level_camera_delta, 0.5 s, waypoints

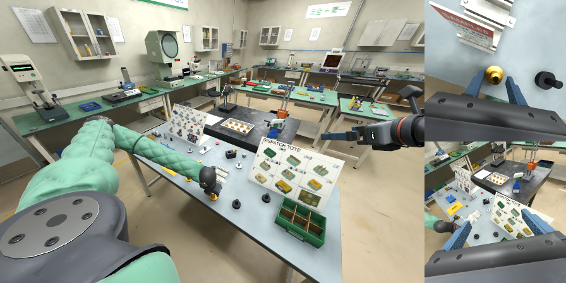R 402 232 375, -19 54 82, 97 -4 25, 110. L 3 707 497, 14 96 26, 89 0 -46, 48. Base. Camera 758, 0 57 82, 100 0 0

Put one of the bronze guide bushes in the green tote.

R500500500500500500500 L500500500500500500452 B500500500
